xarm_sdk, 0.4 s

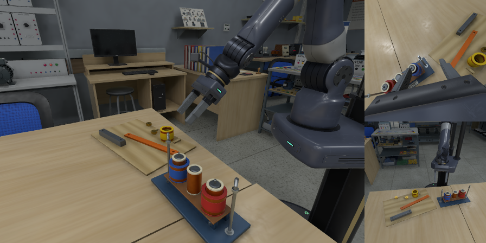R 519 110 959, 65 18 -74, 26 -97 -1, 74. Base. Camera 540 636 1160, -2 -92 -39, -100 2 1
arm.set_servo_cartesian([519.0, 109.8, 959.4, -179.6, -42.2, 14.6])
arm.set_gripper_position(575)
base.move(0.0, 0.0, 0.0)

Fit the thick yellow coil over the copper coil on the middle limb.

arm.set_servo_cartesian([535.5, 43.8, 931.1, -179.8, -37.1, -0.1])
